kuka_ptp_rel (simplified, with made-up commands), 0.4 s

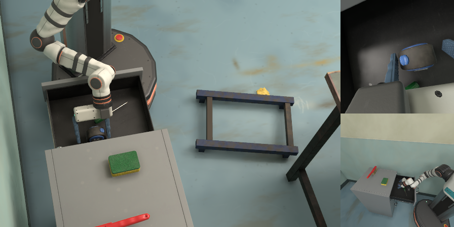R joints -22 37 119 2 -69 58, 388 -388 33, 50 -36 -79, -58 -81 0, 96. Torso joints 605. Camera 1008 -1023 1834, -25 42 -87, 75 65 10

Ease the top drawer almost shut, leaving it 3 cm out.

PTP_REL {A1 0.83, A2 -1.32, A3 -0.06, A4 -0.53, A5 -0.65, A6 -1.11}
